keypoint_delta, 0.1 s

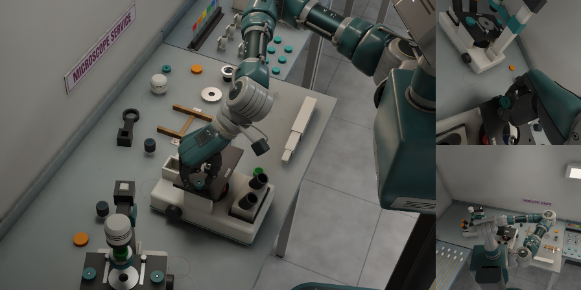R 9 1034 848, -1 100 1, -93 -1 -36, 15, tips 18 26 125, 15 66 126, 7 45 69, -10 42 62, -22 41 56. Base. Camera 1186, 4 73 68, 100 -5 0

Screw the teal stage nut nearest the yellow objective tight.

R500500500495500499504500502t487503500i513497500m500500499r500500500l500500500 B500500500
